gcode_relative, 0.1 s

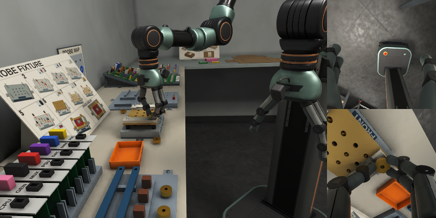R 560 -208 83, 0 0 -100, -18 98 0, 14, tips 0 -16 145, 12 15 146, -12 14 146. L 485 183 114, 0 0 -100, 0 -100 0, 126, tips 0 75 145, 12 -74 147, -12 -74 147. Base. Camera 941 367 348, -56 -75 -35, -79 61 -5

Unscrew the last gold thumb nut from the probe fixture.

T1 G91 G1 X0.3 Y-0.1 Z0.1 A-0.4 B-0.1 C12.3 S0.0
